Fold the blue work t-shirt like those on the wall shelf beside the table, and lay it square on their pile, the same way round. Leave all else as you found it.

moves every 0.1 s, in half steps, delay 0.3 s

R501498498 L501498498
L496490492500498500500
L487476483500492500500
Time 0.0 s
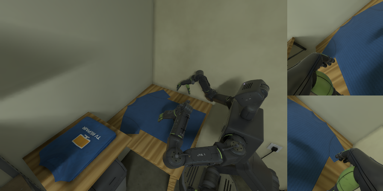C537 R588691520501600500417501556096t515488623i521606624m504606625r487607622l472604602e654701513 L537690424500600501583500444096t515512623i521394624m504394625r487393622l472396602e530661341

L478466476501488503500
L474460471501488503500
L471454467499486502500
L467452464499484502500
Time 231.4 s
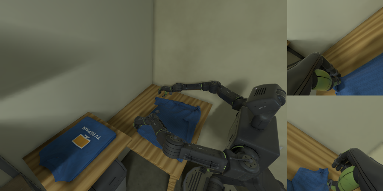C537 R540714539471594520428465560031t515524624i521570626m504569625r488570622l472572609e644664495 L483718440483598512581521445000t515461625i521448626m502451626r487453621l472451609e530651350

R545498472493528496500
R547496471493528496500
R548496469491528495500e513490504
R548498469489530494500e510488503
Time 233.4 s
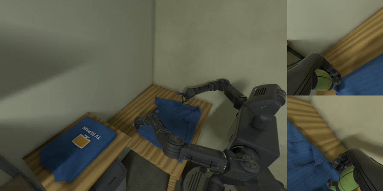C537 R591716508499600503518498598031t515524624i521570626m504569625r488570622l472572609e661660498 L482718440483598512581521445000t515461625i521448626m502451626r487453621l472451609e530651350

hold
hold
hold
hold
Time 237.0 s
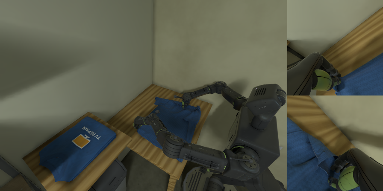C537 R592731511501600500533500595015t515531625i521560626m504562626r488562622l473564609e657667498 L483718440483598512581521445000t515461625i521448626m502451626r487453621l472451609e530651350

R503498503t500506500i500494500m500494500l500495500
R503498503t500506500i500494499m500494500r500495500l500495500
R503498503t500507499m500494499r500495500l500495500
Rt500509499m500494499r500495500l500495500
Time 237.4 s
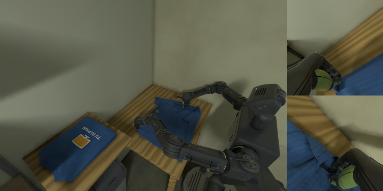C537 R592731512501600500533500595004t515535625i521553626m504556626r488554621l472558609e658667498 L483718440483598512581521445000t515461625i521448626m502451626r487453621l472451609e530651350

R502498501t500508498m500499499l500496500
Rt501518493i498490496m500497498
Rt503528488i498483493m501494497
Rt504533484i497480491m501492496
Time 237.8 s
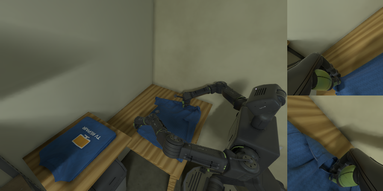C537 R593731513501600500533500594000t515538626i522551626m504549625r488549622l472552609e658667498 L483718440483598512581521445000t515461625i521448626m502451626r487453621l472451609e530651350

hold
hold
Rm500496498
hold
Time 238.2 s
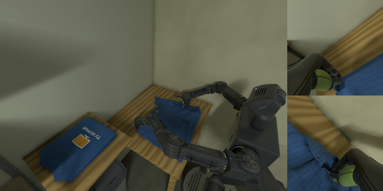C537 R593731513501600500533500594000t513541625i518552626m504547624r488547622l472549609e659667498 L482718440483598512581521445000t515461625i521448626m502451626r487453621l472451609e530651350

hold
R503492499502500501500
R506484502505500497500m501495497
R507474504508500496500e496482501
R510470503508498494500e496480501
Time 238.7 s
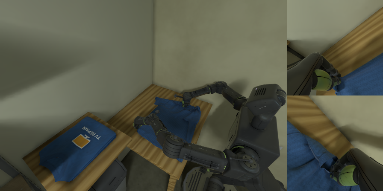C537 R593731513501600500533500595000t515544624i523551626m504545624r488547622l472549609e659667498 L482718440483598512581521445000t515461625i521448626m502451626r487453621l472451609e530651350

R510468503508498494500e502490501
R511468504508498494500e502492501
R509468505508500494500
R509472505508500494500
